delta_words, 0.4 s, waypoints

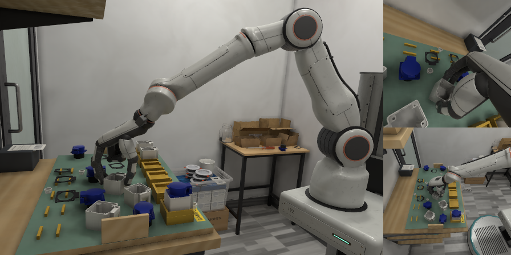R -216 321 764, 0 100 0, -98 0 21, 54, tips 21 26 176, 34 100 178, 9 102 178, -14 57 93, -30 55 84. Base. Camera 380, 1 19 98, 100 -5 0

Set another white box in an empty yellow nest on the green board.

R right 4 up 25 away 1 tipnear 1 cw 2 tipright 1 close 17t501520497i499489498m499491498r500500493l501501493
